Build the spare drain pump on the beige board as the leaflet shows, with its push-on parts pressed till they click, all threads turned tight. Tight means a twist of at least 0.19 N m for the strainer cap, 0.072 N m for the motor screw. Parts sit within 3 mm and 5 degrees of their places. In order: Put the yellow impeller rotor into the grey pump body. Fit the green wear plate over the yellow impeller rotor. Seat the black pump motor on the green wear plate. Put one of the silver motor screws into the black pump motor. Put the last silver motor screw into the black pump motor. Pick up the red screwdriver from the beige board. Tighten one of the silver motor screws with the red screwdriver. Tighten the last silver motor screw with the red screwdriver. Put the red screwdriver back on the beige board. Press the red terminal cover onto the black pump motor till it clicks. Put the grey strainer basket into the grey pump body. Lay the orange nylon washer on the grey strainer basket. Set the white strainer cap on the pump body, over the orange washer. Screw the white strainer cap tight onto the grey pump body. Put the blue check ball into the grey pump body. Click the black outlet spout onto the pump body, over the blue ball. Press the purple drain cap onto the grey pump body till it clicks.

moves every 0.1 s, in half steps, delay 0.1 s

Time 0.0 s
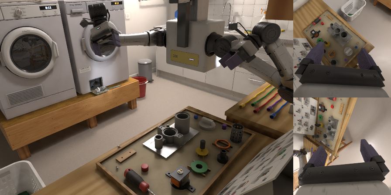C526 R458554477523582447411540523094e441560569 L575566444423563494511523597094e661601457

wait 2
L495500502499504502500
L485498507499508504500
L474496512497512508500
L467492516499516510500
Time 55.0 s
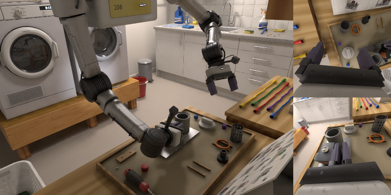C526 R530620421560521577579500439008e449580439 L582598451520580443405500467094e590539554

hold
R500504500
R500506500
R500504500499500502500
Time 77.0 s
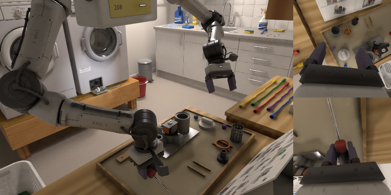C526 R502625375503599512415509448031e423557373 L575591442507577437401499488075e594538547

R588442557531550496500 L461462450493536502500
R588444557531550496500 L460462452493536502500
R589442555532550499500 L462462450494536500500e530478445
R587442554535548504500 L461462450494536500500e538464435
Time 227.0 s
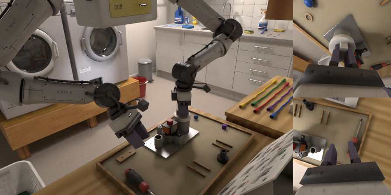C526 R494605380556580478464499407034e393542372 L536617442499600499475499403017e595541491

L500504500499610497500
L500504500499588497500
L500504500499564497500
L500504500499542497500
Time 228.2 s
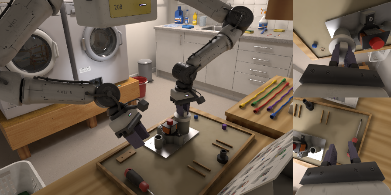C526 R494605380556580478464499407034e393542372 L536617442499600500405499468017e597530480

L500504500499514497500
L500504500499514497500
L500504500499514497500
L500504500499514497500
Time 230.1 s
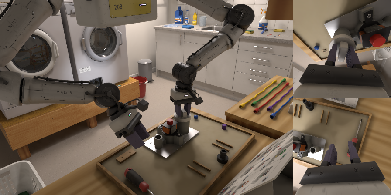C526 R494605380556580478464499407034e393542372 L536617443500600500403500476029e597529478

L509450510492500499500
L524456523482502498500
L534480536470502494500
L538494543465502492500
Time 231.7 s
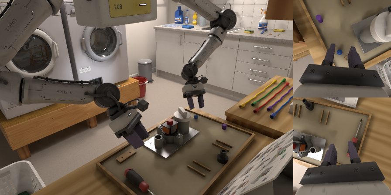C526 R494605380556580478464499407034e393542372 L557627466512577437402500481038e599537533

hold
L501500498
hold
hold
hold
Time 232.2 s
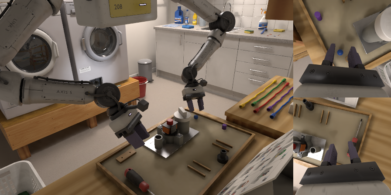C526 R494605380556580478464499407034e393542372 L557628466512576437402500481038e599537533

L501516496
L502534494e493516483
L503538492
L502530494
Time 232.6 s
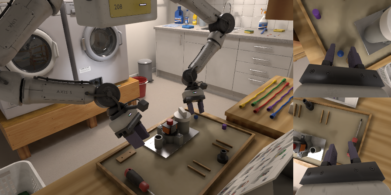C526 R494605380556580478464499407034e393542372 L558632465512576437402500481038e598539531

L501518498
hold
L501500498
hold
L500500500500500500480
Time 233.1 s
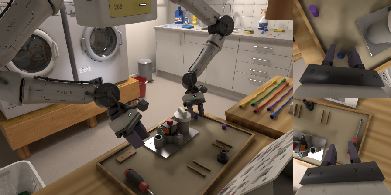C526 R494605380556580478464499407034e393542372 L558635464512576437402500481038e597541529

hold
hold
hold
hold
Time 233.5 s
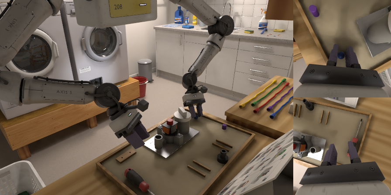C526 R494605380556580478464499407034e393542372 L558635464512576437402500481021e597541529

hold
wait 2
L500472500
L500442500500498500500
L502416501
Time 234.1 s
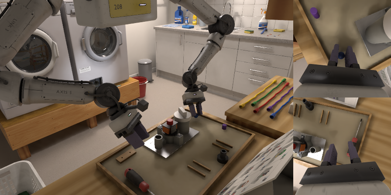C526 R494605380556580478464499407034e393542372 L558630464512576437402500481021e599538531

L502402501
L502394501500498500500e531440522
L497394497
L482408479
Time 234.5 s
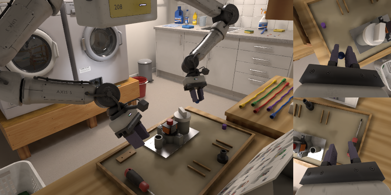C526 R494605380556580478464499407034e393542372 L558608464513577437402500479021e604527536

L464428459500498500500
L444460437
L431486425
L425498420
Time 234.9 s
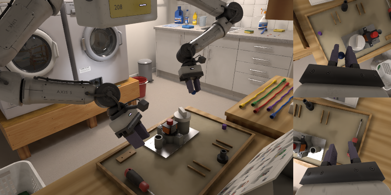C526 R494605380556580478464499407034e393542372 L550598455514577437402500479021e605528528

L426500421500498500500e468554389
L426500422e461548390
L426500421500498500500
L426500421
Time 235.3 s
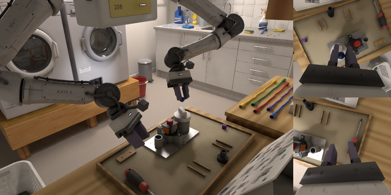C526 R494605380556580478464499407034e393542372 L534598438514577437403500478021e599539505

L426500421
L426498422500498500500
L428502423
L436522430
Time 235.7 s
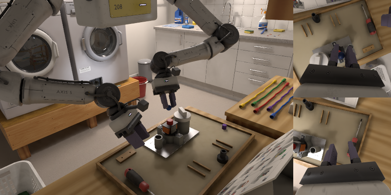C526 R494605380556580478464499407034e393542372 L517598419515577438403500476021e583549481

L448548443
L468574470
L489586490
L501576503
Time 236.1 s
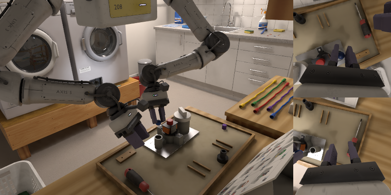C526 R494605380556580478464499407034e393542372 L509612411516577438403500476021e572555476

L503554503
L501528503499500502500
hold
L502502501
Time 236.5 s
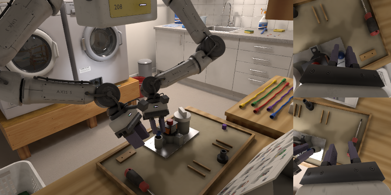C526 R494605380556580478464499407034e393542372 L509619412515577438403500476021e570558478

hold
hold
L500508500
L499514502
L499518502
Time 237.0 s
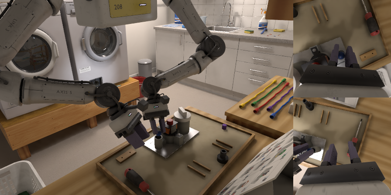C526 R494605380556580478464499407034e393542372 L510620411515577438403500476021e570558478

L500514500
L498508499
hold
hold
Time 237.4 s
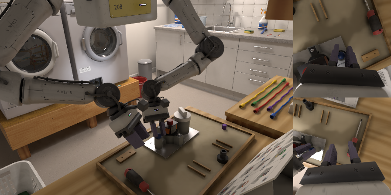C526 R494605380556580478464499407034e393542372 L509623412515577438403500476021e569559478

L500500500
L500500500501500498507
hold
L500500500
hold
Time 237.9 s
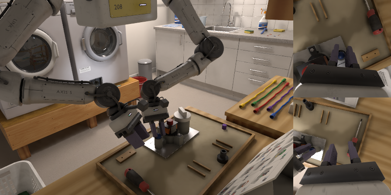C526 R494605380556580478464499407034e393542372 L509623412516577438403500476021e569559478

hold
hold
hold
hold
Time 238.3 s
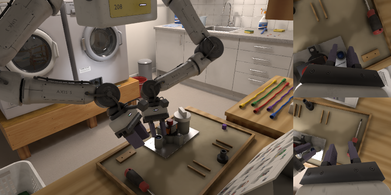C526 R494605380556580478464499407034e393542372 L509623412516577438403500476028e569559478

hold
L512478496500502500508
L529460489500504500500
L562466480500506500500
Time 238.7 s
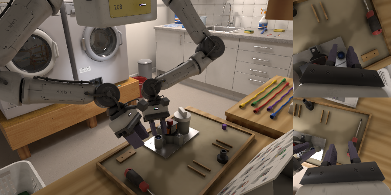C526 R494605380556580478464499407034e393542372 L511620411515577438403500477028e570558478

L589488472500508500500e563452503
L603498469500508500500e562448505
L606500466500508500500
L603500467500508500500
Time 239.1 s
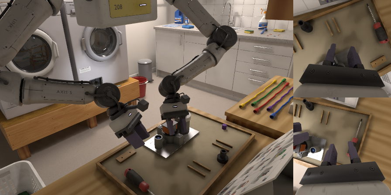C526 R494605380556580478464499407034e393542372 L532617404511577437401500483036e585546479

L603500467500508500500
L603500467500508500500
L603502467500508500500
L598510469500508500500
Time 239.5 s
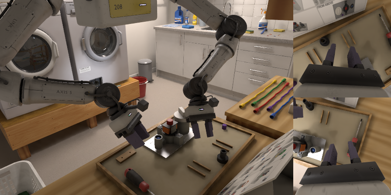C526 R494605380556580478464499407034e393542372 L554617397507577436401500489036e593537480

L586520473500506500500
L552534485500504500500
L521540495
L502528501
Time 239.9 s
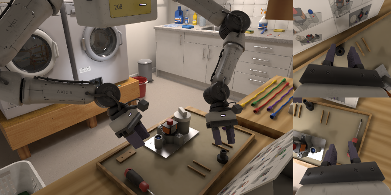C526 R494605380556580478464499407034e393542372 L566624394505577436400500492036e593536479

hold
hold
hold
L499520496
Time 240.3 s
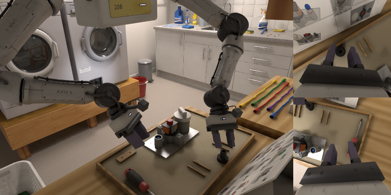C526 R494605380556580478464499407034e393542372 L566625394505577436400500492036e592537479

L500538489
L498542489
L501532492
L501520496
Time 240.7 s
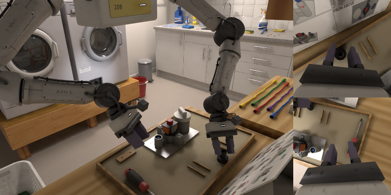C526 R494605380556580478464499407034e393542372 L566632392505577436400500492036e587542477

hold
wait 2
L500500500500500500464
hold
hold
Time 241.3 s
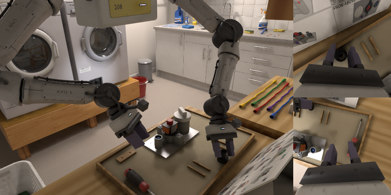C526 R494605380556580478464499407034e393542372 L566633392505577436400500492036e587543477

hold
hold
hold
hold
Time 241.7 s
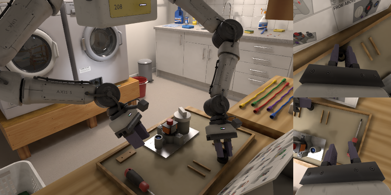C526 R494605380556580478464499407034e393542372 L566633392505577436400500492020e587543477

hold
L485478505
L466458511500502500500
L439456523500504500500
L415468531500506500500
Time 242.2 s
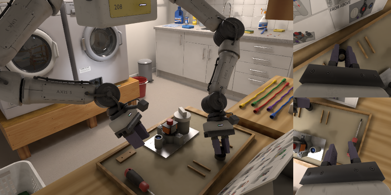C526 R494605380556580478464499407034e393542372 L561628393505577436400500493020e590540478

L398474536
L396472535500504500500
L399472534500504500500
L399474534500506500500
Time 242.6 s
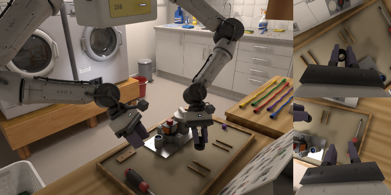C526 R494605380556580478464499407034e393542372 L540621400503577436400501497020e587543479

L396474535
L398472536500504500500
L401474533500504500500
L413480530500504500500
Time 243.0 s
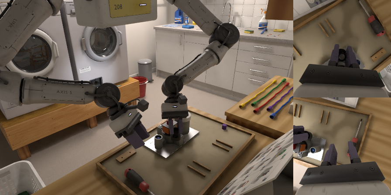C526 R494605380556580478464499407034e393542372 L519616408501577436400501500020e581548477

L439504521500504500500
L471524511
L490522503
hold
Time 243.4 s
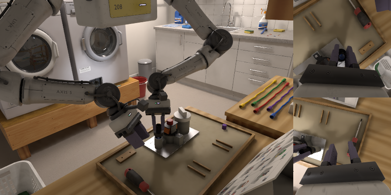C526 R494605380556580478464499407034e393542372 L508617412500577436400501502020e576553476

hold
hold
L503506499
L503512499
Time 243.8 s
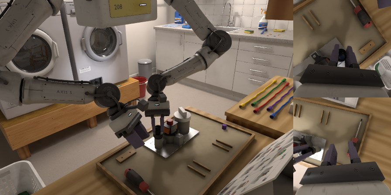C526 R494605380556580478464499407034e393542372 L508618411500577436400501502020e576553476

L502514501
L500512500
hold
L500504500
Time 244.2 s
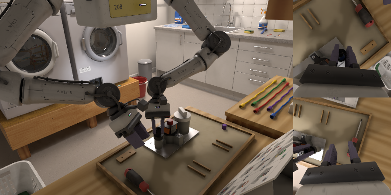C526 R494605380556580478464499407034e393542372 L508620411499577436400501502020e575553477

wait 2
L500508500
L500514500
L500518500
L500520500
